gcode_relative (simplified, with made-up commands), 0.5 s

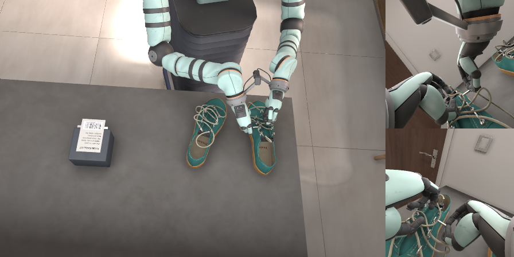R 589 -16 79, 20 43 -88, 96 -24 10, 0, tips 14 32 91, 16 43 93, 5 38 53. L 586 28 100, 52 -33 -79, -75 26 -61, 7, tips 14 -25 91, 15 -54 92, 5 -36 62. Base. Camera 917 -356 1014, -36 14 -92, 23 97 6

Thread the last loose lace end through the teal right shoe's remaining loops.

T1 G91 G1 X0.0 Y0.0 Z0.0 A0.0 B0.0 C0.0 S0.6
T1 M100 (thumb) 0.2 -2.0 1.1
T1 M100 (index) -0.2 2.2 1.1
T1 M100 (middle) 0.0 0.0 1.1
T2 G91 G1 X0.0 Y1.0 Z0.4 A0.0 B0.0 C0.0 S7.5
